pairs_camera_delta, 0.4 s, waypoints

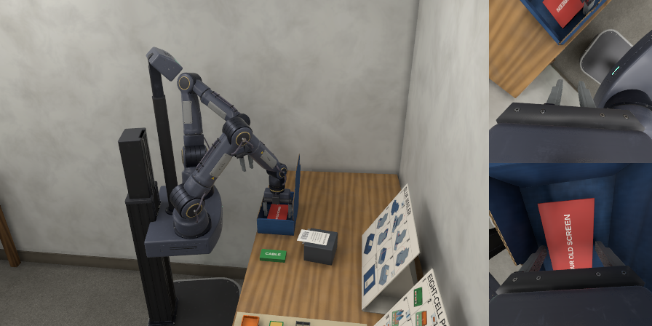R 149 227 1968, 6 89 45, 98 5 -21, 97. L 14 20 2050, 14 88 45, -84 35 -42, 30. Base. Camera 1127, -6 -89 -45

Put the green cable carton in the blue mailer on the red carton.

R: position x=-3 y=-34 z=-19 rotation rx=+0.0 ry=+0.2 rz=+0.2 | L: position x=+0 y=+0 z=+0 | base forward=+0 left=+0 turn_left=+0.0
